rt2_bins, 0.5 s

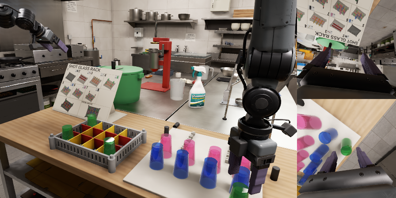R 76 -616 970, 1 0 -100, -77 -64 0, 61. L 423 309 1216, 77 0 -64, 0 100 0, 94. Base. Camera -406 -550 1307, 88 36 -31, 38 -92 3

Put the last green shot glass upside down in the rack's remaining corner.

0 128 130 102 126 129 130 90 128 128 128 128 128 128 0 128 128 128
